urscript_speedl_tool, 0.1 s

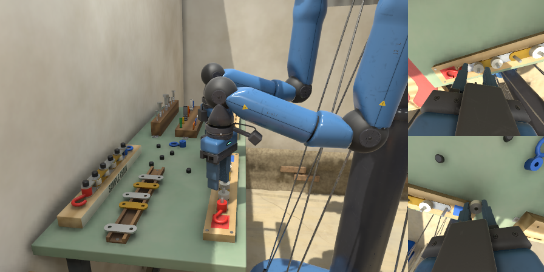R 29 384 943, 0 100 1, -38 -1 92, 28. L 39 378 664, 0 100 0, 58 0 81, 37. Base. Camera 452, 0 36 93, 100 -1 0

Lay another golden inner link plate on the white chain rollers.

speedl(in_tool([0.036, -0.206, -0.038, 0.00, 0.00, 0.00]), a=5) # right
rq_move(254) # right
speedl(in_tool([0.178, -0.150, -0.014, 0.02, 0.03, -0.45]), a=5) # left
rq_move(168) # left
set_base([0.000, 0.000, 0.00])
